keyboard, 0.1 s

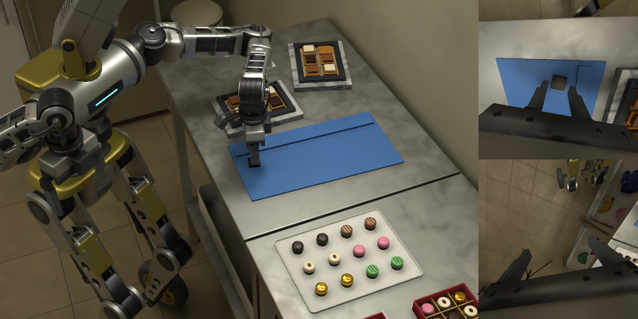R -360 1014 989, 0 100 0, 59 0 81, 110. L -17 1285 1370, 0 100 0, -10 0 99, 39. Base. Camera 1329, -3 69 72, 100 4 0

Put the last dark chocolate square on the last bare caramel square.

L> f3
